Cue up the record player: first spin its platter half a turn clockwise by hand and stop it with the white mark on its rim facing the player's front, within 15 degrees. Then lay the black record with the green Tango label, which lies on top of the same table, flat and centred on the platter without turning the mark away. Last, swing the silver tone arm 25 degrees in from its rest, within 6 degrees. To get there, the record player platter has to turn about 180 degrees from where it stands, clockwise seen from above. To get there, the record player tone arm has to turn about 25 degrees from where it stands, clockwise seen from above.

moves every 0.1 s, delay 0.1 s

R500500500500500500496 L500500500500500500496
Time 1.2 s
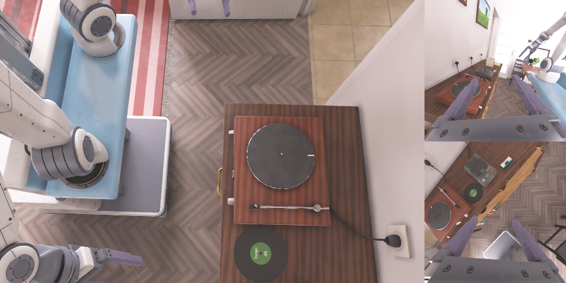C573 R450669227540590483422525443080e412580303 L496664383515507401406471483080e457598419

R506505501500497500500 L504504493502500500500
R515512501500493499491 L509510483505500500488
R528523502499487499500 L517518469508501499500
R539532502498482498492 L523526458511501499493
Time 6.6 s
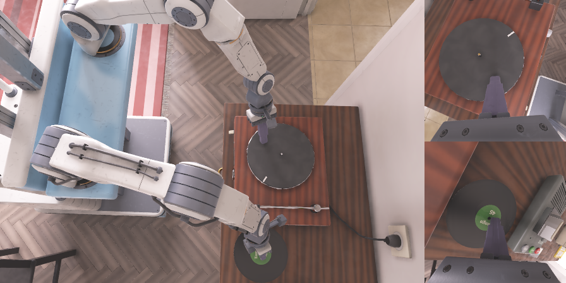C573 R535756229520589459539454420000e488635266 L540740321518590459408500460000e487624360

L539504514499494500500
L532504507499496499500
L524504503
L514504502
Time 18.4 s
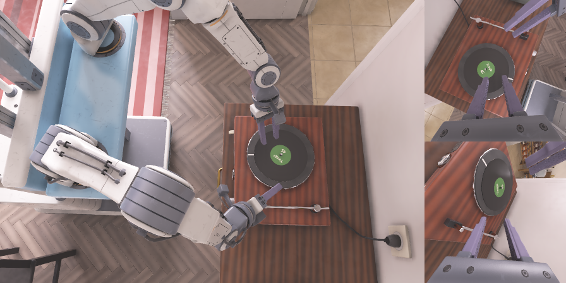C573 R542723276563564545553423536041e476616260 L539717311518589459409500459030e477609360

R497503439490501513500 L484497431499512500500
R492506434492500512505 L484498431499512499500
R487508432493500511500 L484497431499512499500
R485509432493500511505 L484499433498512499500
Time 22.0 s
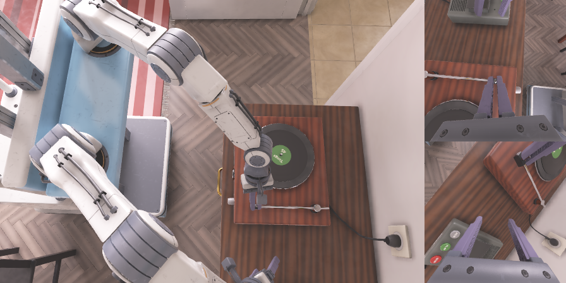C573 R534729225539588527572453551060e469622243 L528733266507588453401500486007e478635334

L504500526500504500500
L506500534500506500500
L509500538500506500500
L512500539500507500500
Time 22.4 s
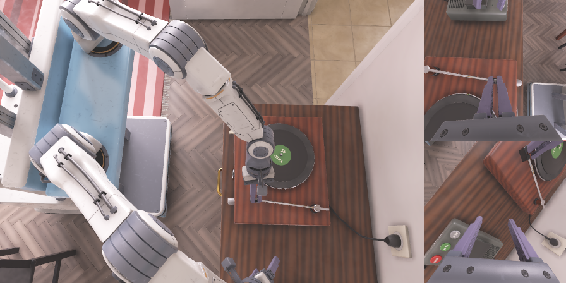C573 R534729225539588527572453551060e469622243 L529733272505588452400500490008e480632337

L512500533501506500500
L511500526
L508500516501502500500
L505500509500501500500
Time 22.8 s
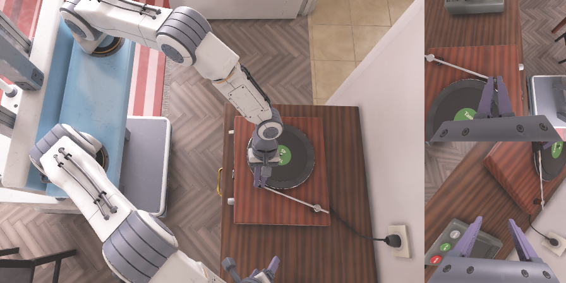C573 R534729225539588527572453551060e469622243 L532733283501588452400500498008e483631343

hold
hold
hold
hold
L501500500500499500516
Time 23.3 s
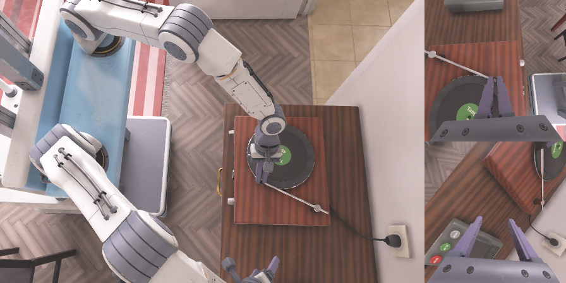C573 R534729225539588527572453551060e469622243 L533733286500588452400500499007e484631345

hold
L500500500
L499500500500500500500
L499493500
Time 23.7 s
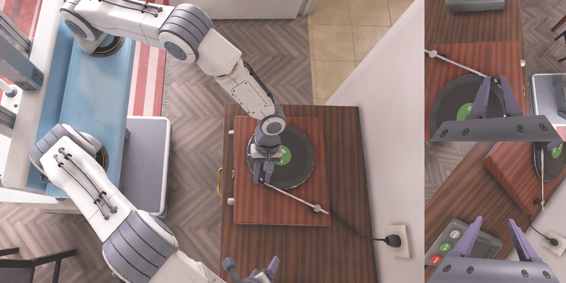C573 R534729225539588527572453551060e469622243 L534733286501588452400500498023e484631345

L499480500
L498468508500498500510
L496459521501493500500
L494459537502487500517
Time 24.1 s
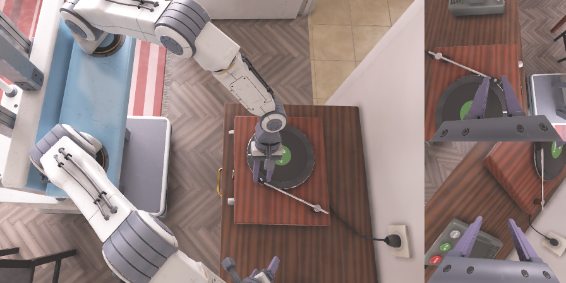C573 R534729225539588527572453551060e469622243 L533727287501588452400500497034e483627345

L491463549503482501500
L489467556503479501510
L488470560504478501500
L489473556503479501505
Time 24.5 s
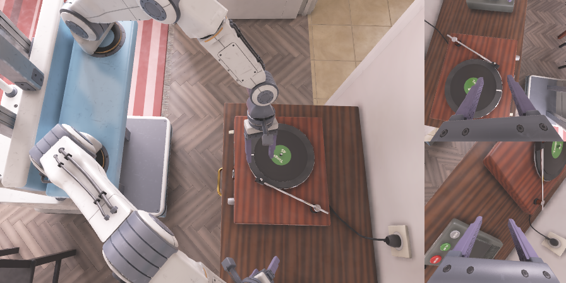C573 R534729225539588527572453551060e469622243 L530715302510589456403500477054e476611353

L491478547503482501500
L493485533502487501500
L496492519
hold
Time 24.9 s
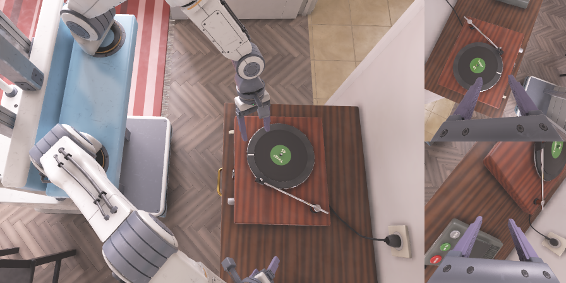C573 R534729225539588527572453551060e469622243 L527708316518590461409500459059e468600362

hold
hold
hold
hold
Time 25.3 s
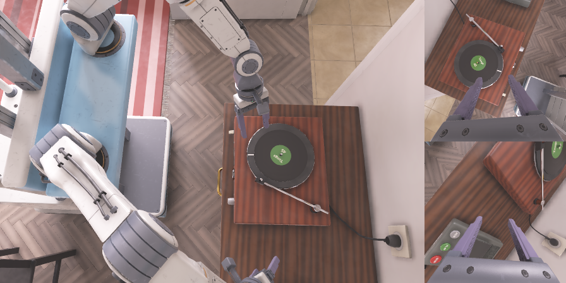C573 R534729225539588527572453551060e469622243 L527707318518590461409500458059e467599363

hold
hold
hold
hold
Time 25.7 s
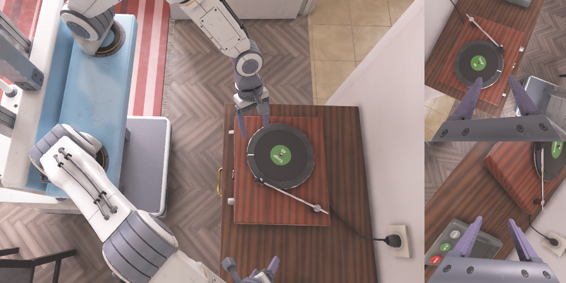C573 R534729225539588527572453551060e469622243 L527707318518591461409500458059e467599363

hold
hold
hold
hold
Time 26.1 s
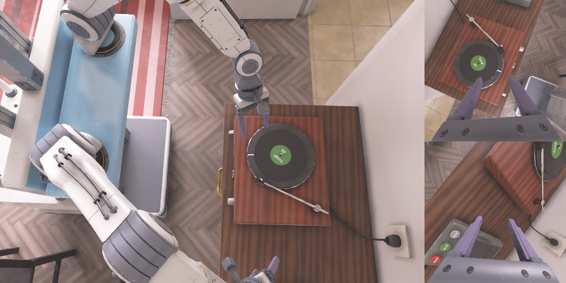C573 R534729225539588527572453551060e469622243 L527707318518591461409500458059e467599363

done
